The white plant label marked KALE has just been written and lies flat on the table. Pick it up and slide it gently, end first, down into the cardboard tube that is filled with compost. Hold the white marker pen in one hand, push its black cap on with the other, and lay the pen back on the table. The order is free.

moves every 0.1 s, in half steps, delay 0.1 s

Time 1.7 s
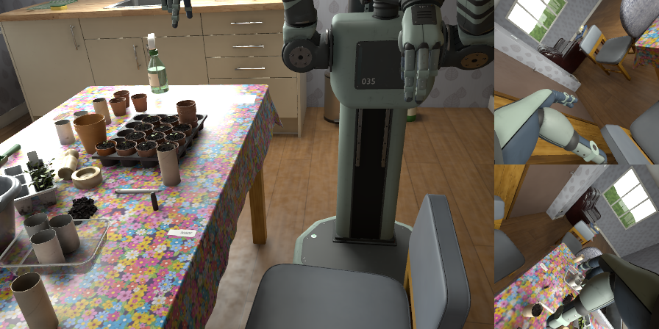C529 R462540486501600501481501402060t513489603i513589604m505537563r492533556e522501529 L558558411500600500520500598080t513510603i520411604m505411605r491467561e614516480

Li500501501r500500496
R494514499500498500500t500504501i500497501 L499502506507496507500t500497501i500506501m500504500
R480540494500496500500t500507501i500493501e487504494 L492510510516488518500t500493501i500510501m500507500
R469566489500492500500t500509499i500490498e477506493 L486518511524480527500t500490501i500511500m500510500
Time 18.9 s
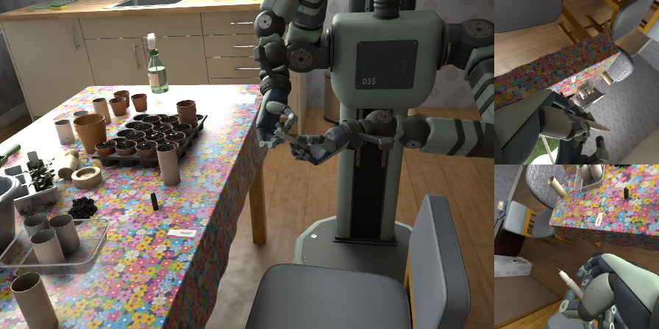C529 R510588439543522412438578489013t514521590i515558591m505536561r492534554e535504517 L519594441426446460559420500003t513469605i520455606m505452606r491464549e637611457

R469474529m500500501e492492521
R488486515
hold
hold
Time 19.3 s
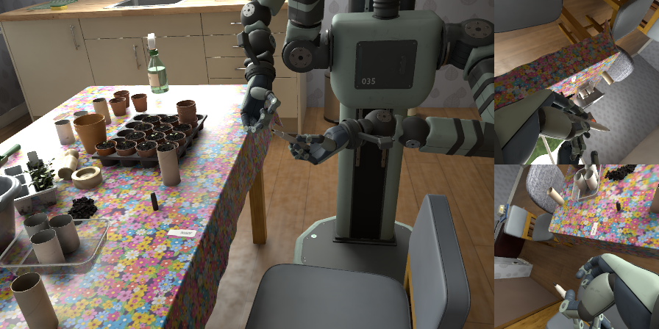C529 R504584443543522412438578489013t514521590i515558591m505536562r492534555e534503520 L518594441426446460559419500003t513469605i520455606m505452606r491464549e637611457

hold
Rt500500501i499501502m500500501
Rt500495507i499507509m499501510
Rt500484513i501519513m499512529
Rt501475512i503526510m499532539
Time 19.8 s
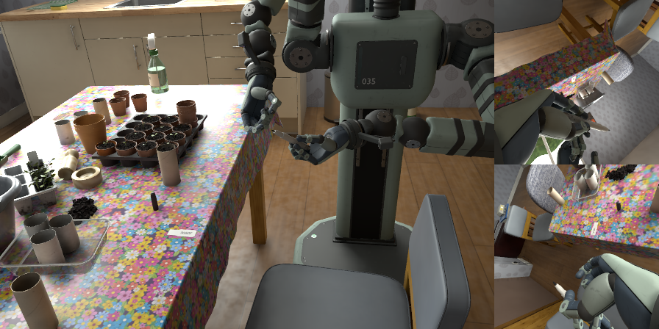C529 R505584443543522412438578489019t514518595i513563598m505536569r492534555e535503520 L519594441426446460559420500003t513469605i520455606m505452606r491464549e637611457

Rt501474506i504519504m500549531
Rt498484500i504509500m501537514
Rt498493499i504505500m501524502
Rt498498499m501511499
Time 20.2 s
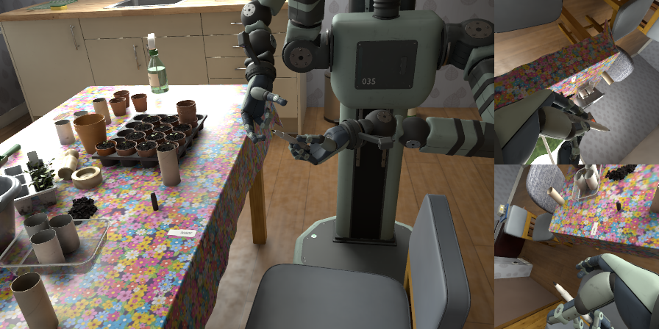C529 R505584443543522412438578489078t514491604i517586605m504579606r492534555e535503520 L519594441426446460559420500003t513469605i520455606m505452606r491464549e637611457

hold
R498500501501500502500t500503501i500496501m500498500
R484504505507496507500t500506501i500494501m500492500
R469508508511490514500t500510501i500491500m500489500e494506480
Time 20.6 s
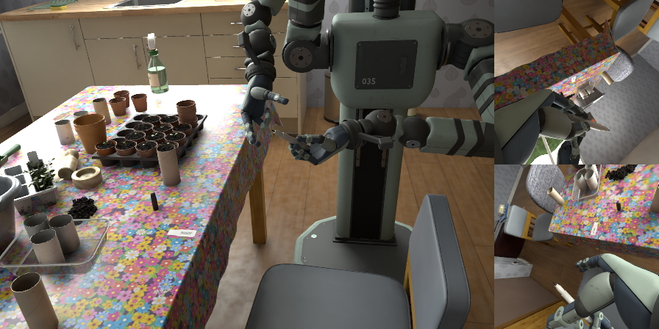C529 R504584443543524413437577490080t513491604i520585606m505587605r492534555e534503520 L519594441426446460559420500003t513469605i520455606m505452606r491464549e637611457

R458510508516486521500t500511500i500493499m500489500e497512466
R452514507518484524500t500511500i500495498m500489500e491512468
R446516508522482526500t500511500i500495499m500489500
R440518510523482528500t500511500i500493500m500489500
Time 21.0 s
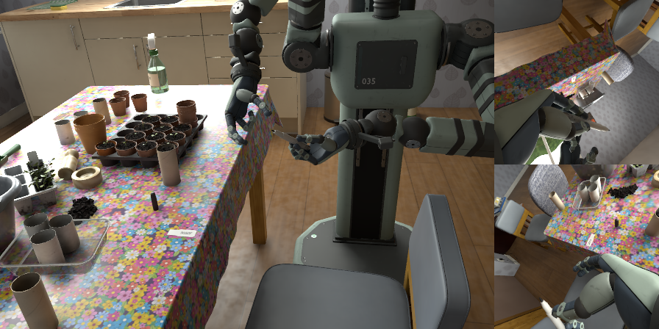C529 R494588445547541422427568491057t513504604i520575605m505573605r492534555e532505514 L519594441426446460559420500003t513469605i520455606m505452606r491464549e637611457

R440516510524480530500t500511500i500490500m500489500
R442516509524480530500t500511500i500489500m500490500
R443518508523480528500t500508500i500489500m500495500
R443518508523480528500t500503500i500495500m500496500
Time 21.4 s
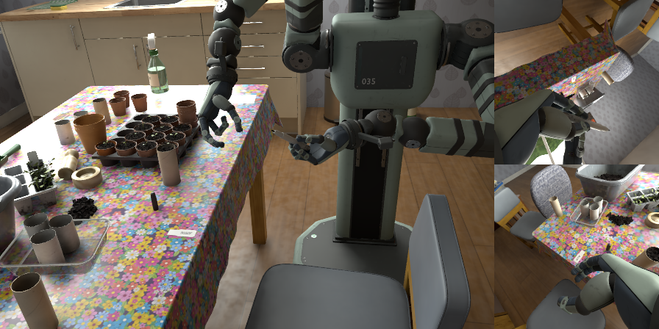C529 R480593447546564439415552490032t512517605i520564605m505560605r492534555e528508508 L518594441426446460559419500003t513469605i520455606m505452606r491464549e637611457

R442518509522482531500t500502500i500496500
R444518509522482531500t500503499m500497499
R446518508523480528500t500501500i500499500m500499500
R446518508523480528500t500502500i500499500m500499500
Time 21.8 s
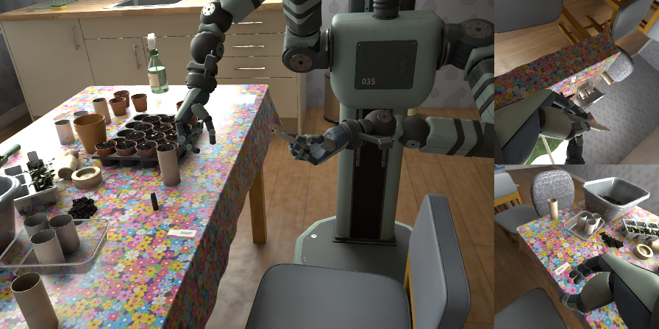C529 R467598450538583459407534484024t513521604i520558605m505557605r492534555e525513500 L518594441426446460559419500003t513469605i520455606m505452606r491464549e637611457

R443520508522482531500t500500501m500501500 Lt500491497m500506497
R443520508522482531500
R446520508523480528500t500499500
R446522508523480528500
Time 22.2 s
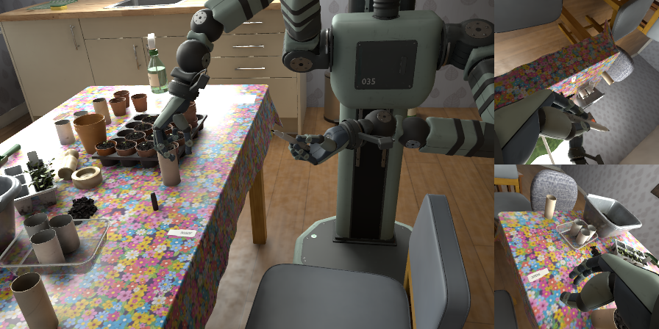C529 R453603452522595479405517474023t512521605i520558605m505558605r492534555e523519492 L518594441426446460559419500003t512469605i520455606m505452606r491464549e637611457

R449532509521482529500
R452542507520484528500
R465548505515488519500
R479550504508492512500
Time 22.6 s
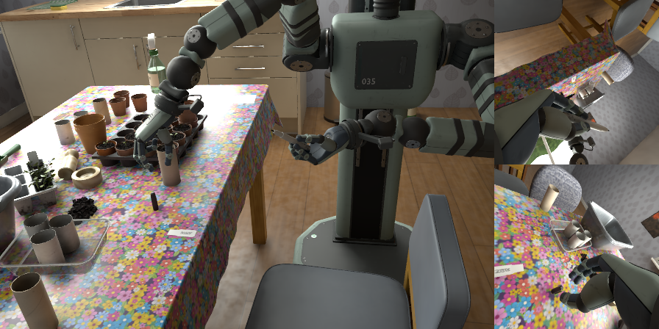C529 R441611454504600497407503462024t512521605i520558605m505558605r492534555e520529484 L518594441426446460559419500003t512469605i520455606m505452605r491464549e637611457

R490544504504496507500
R499536503502498503500
R503520501
hold
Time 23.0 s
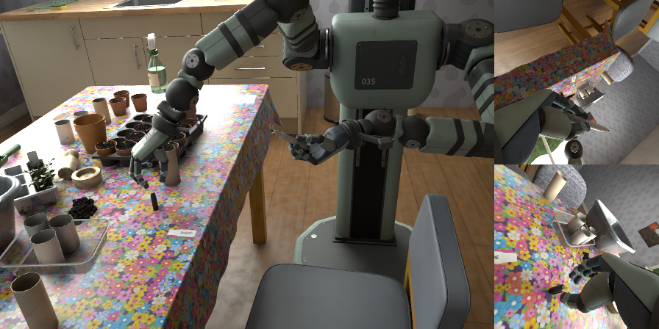C529 R439621454500600500409500459024t512521605i520558605m505558605r492534555e518534481 L518594441426446460559419500003t512469605i520455606m505452605r491464549e637611457

R502498503
hold
hold
hold
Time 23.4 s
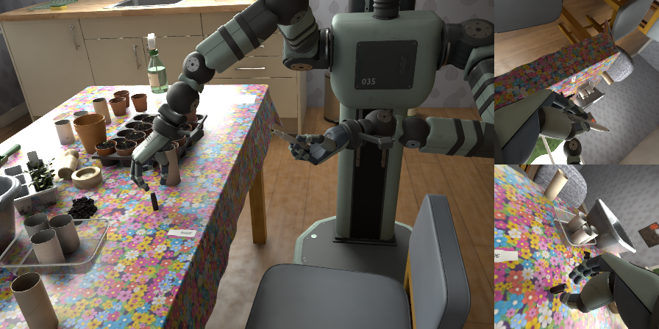C529 R439621455500600500409500460024t512521605i520558605m505558605r492534555e518534481 L518594441426446460559419500003t512469605i520455606m505452605r491464549e637611457

R498510501
R496520500
R496526500
R500528500
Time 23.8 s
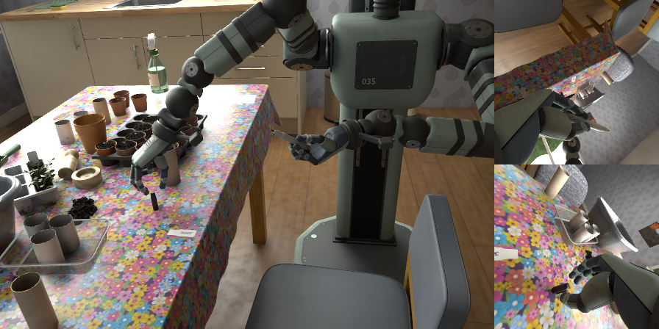C529 R438625454500600500409500459024t512521605i520558605m505558605r492534555e516536480 L518594441426446460559419500003t512469605i520455606m505452605r491464549e637611457

R501526502
R501518502
R503510501
hold
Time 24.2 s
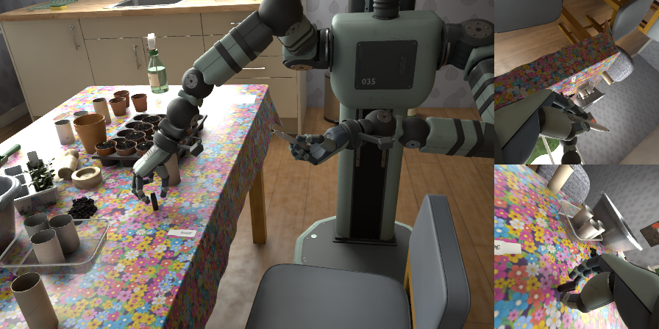C529 R438630454500600500409500460024t512521605i520558605m505558605r492534555e515539479 L518594441426446460559419500003t512469605i520455606m505452605r491464549e637611457

hold
hold
R502496503t500504500i500497500m500497500
Rt500506500i500495500m500496500
Ri500495500m500496500
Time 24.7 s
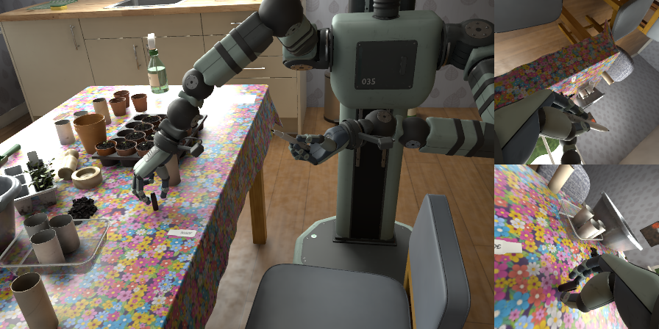C529 R438630455500600500409500460019t513523605i520555605m505556605r492534555e515539479 L518594441426446460559419500003t512469605i520455606m505452605r491464549e637611457

Rt500505500i500495500m500496500
Rt500505500i500495500m500496500
Rt500505500i500495500m500496500
Rt500505500i500495500m500496500
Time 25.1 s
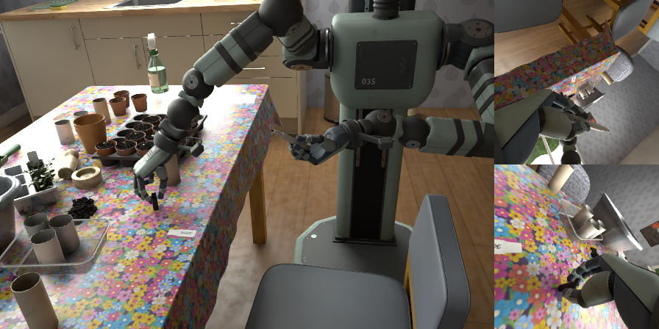C529 R438630455500600500409500460008t513529605i520550606m505551605r492534555e515539479 L518594441426446460559419500003t512469605i520455606m505452606r491464549e637611457

Rt500501500i500494500m500496500
Rt500503499i500498499m500499500
Rt501508497i499497498m500498498r500500499
Rt501513496i499497498m500497498r500500497
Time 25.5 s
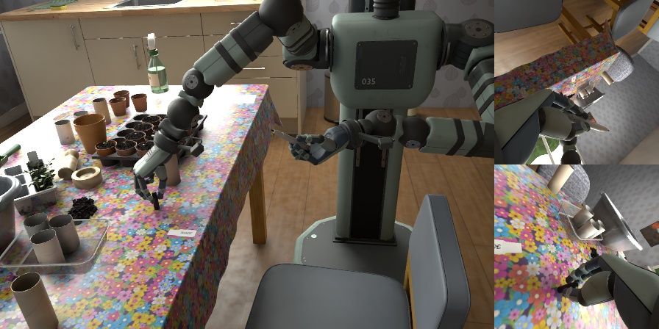C529 R438630455500600500409500460006t512530605i520548606m505549605r492534555e515539479 L518594441426446460559419500003t512469605i520455606m505452605r491464549e637611457

Rt501513496i499495498m500496498
Rt501511496i499494498m500495498
Rr500500498
Rr500500498
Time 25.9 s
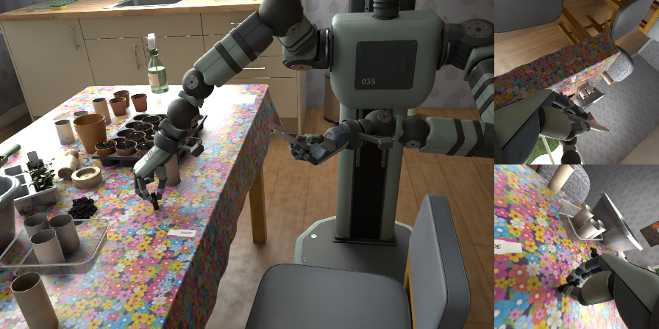C529 R438630455500600500409500460004t513532604i520548605m505550605r492534552e515539479 L518594441426446460559419500003t512469605i520455606m505452605r491464549e637611457

Rr500500498
hold
R503486501r500501498
R503466501
R506446498501498497500
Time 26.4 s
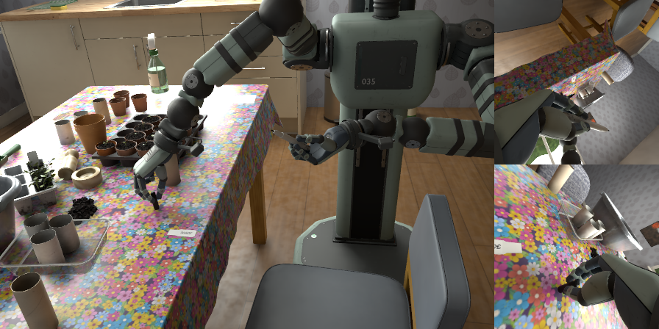C529 R438628454500600500409500460004t513532604i520547605m505550605r492534549e516537480 L518594441426446460559419500003t512469605i520455606m505452605r491464549e637611457

R514430496501494494500r500501498
R525420487501488487500
R540418477503482479500e504456533
R553422468504476473500e495462534
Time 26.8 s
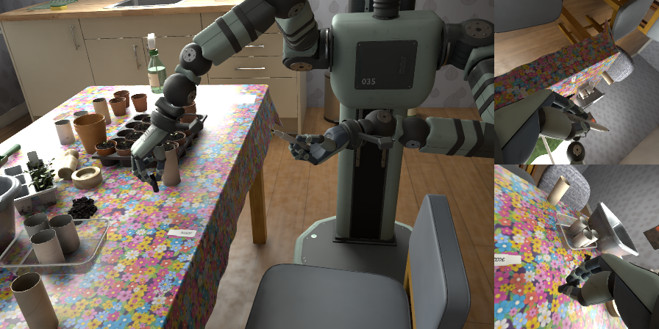C529 R442613452508600501412507454004t513532604i520547605m505550605r492536547e518527486 L518594441426446460559420500003t512469605i520455606m505452605r491464549e637611457

R562430463504472469500e480468536
R567434460503468465500e466474536
R566434458503468465500
R566434458505470466500
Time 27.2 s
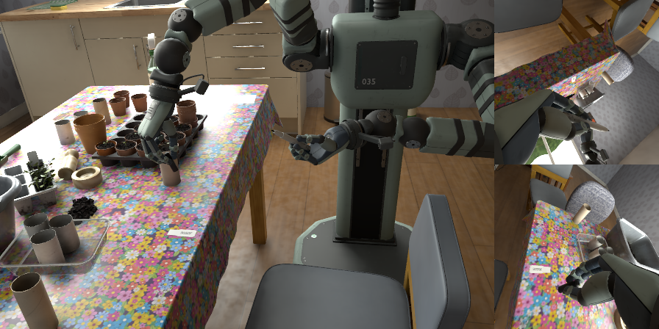C529 R456597443531595508429529436004t513532604i520547605m505550605r492536547e512520494 L518594441426446460559420500003t512469605i520455606m505452605r491464549e637610457

R568436459505470466500
R567438460505470466500
R567438460505470466500
R562442463503470467500
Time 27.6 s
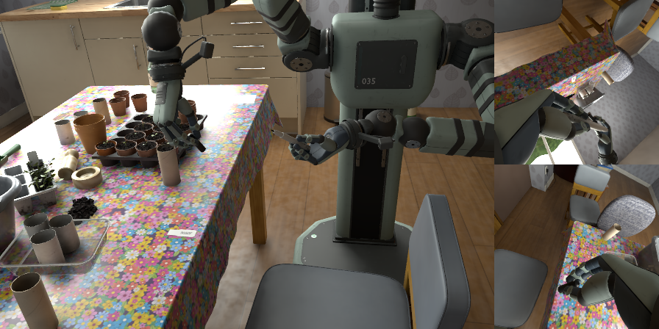C529 R471583434550584521455546424004t513532604i520547605m505550605r492536547e496524500 L519594441426446460559419500003t512469605i520455606m505452605r491464549e637611457

R557446466503474472500
R554450470504478473500e463560479
R565464482503478475500
R575482495501478476500
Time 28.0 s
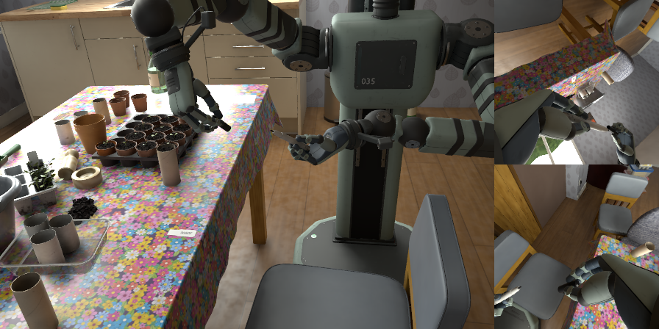C529 R483572426562571534481555419004t513532604i520547605m505550605r492536547e487536497 L518594441426446460559419500003t512469605i520455606m505452605r491464549e637610457

R566502503502486485500
R548518512501494494500t501509497m500494497r500501500
R529516512499498498500
R513506509
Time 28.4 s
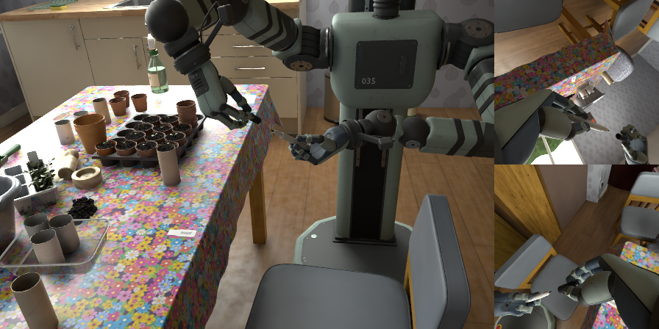C529 R495573427565565541494557418004t513532604i520547605m505550605r492536547e488533498 L518594441426446460559419500003t512469605i520455606m505452605r491464549e637611457

hold
hold
R507504503499500503500
R512508507498500504500t501513495i498493497m499493496
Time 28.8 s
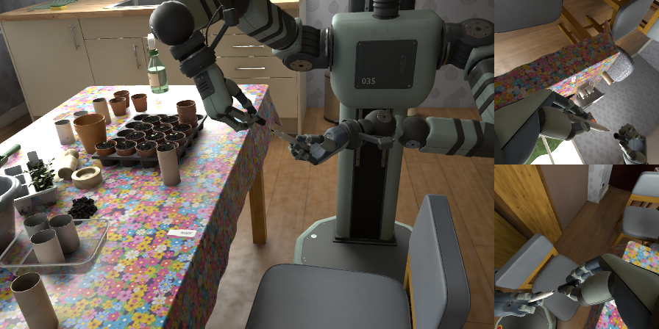C529 R496574428565565540494557418004t513532604i520547605m506550605r492537547e489532499 L518594441426446460559419500003t512469605i520455606m505452605r491464549e637611457

R513510509496500505500t501514495i498492497m499492496
R513510509496500505500
R513510509
R513510509499500503500
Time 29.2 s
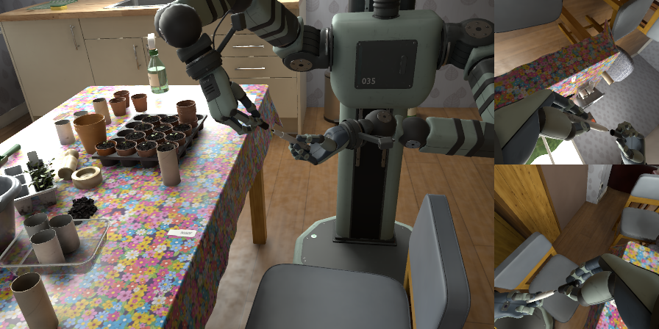C529 R498576429563568539492555417003t513532604i520547605m505549604r492537547e492528500 L518594441426446460559420500003t512469605i520455606m505452605r491464549e637610457

R514510510
R514508510
R514508510
R514510510
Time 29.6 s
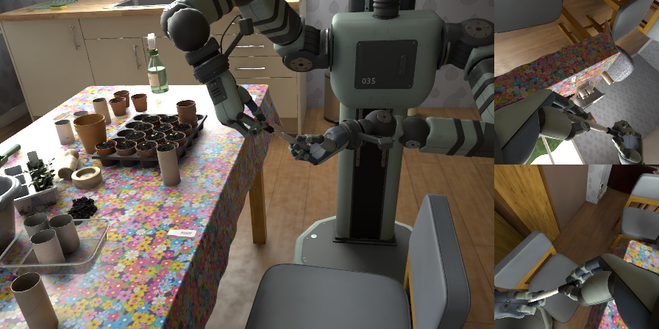C529 R500579430562568539492555417003t513532604i520547605m505549604r492537547e495525500 L518594441426446460559419500003t512469605i520455606m505452605r491464549e637610457

R514510510
R513508509
R513508509
R514508510
